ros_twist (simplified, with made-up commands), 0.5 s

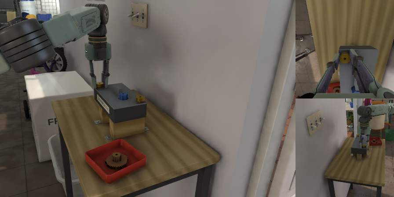R 721 -68 919, 0 0 -100, 96 -27 0, 27. Camera 263 -825 1214, 63 67 -38, 74 -67 3

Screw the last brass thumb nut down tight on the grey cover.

twist: {linear: {x: 0.000, y: -0.002, z: 0.000}, angular: {x: 0.00, y: 0.00, z: -2.03}}
gripper: {position: 0.018}
